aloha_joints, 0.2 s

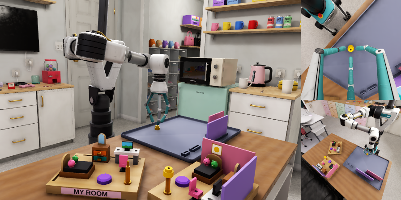R joints 97 27 -100 128 85 -82 87, 437 16 48, 0 0 -100, 96 27 0, 38, tips 0 -25 199, 22 13 199, -22 13 199. Torso joints 267. Base. Camera 1124 -841 374, -64 74 -20, 75 66 3
[1.698, 0.467, -1.751, 2.240, 1.476, -1.425, 1.510, 0.22, 0.000, -0.025, 0.199, 0.022, 0.013, 0.199, -0.022, 0.013, 0.199, 0.267, 0.000, 0.000, 0.000]

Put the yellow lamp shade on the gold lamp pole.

[1.694, 0.466, -1.754, 2.239, 1.470, -1.423, 1.510, 0.22, 0.000, -0.026, 0.199, 0.022, 0.012, 0.199, -0.022, 0.012, 0.199, 0.267, 0.000, 0.000, 0.000]
